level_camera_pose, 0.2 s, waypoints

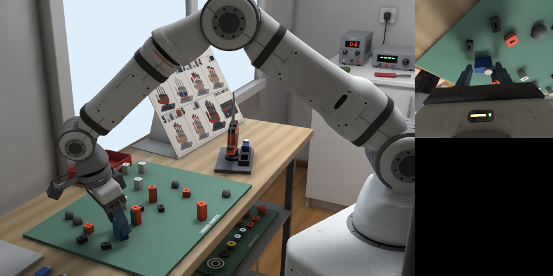R -193 556 930, 26 95 18, -56 0 83, 54. Base. Camera 600, 0 36 93, 100 0 0
R452639483526595518444500583054 B500500500

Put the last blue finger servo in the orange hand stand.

R452639483526595518444500583014
